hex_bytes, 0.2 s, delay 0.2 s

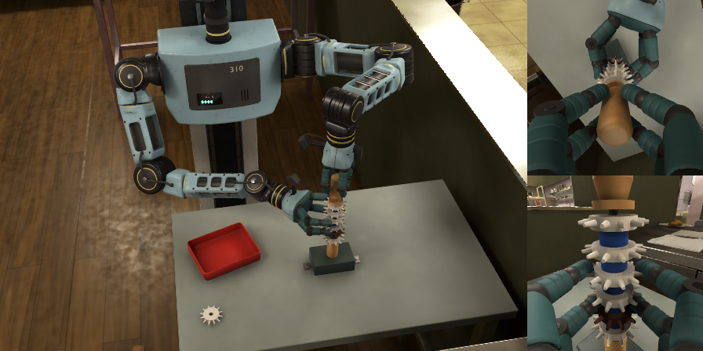R 138 1047 1030, 81 0 -59, -59 0 -81, 40, tips 19 -29 130, 19 28 130, -19 17 130, -19 -18 131. L 141 934 1028, 0 100 0, 33 0 94, 11, tips 19 13 131, 19 -13 131, -19 -14 131, -19 14 131. Base. Camera 1200, -2 66 75, 100 3 0

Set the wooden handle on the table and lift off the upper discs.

800800800800800800C60800800800800800800800800800800800800800800800800800800FC18007CE80080084780280083B7FF8007C67FF800800800
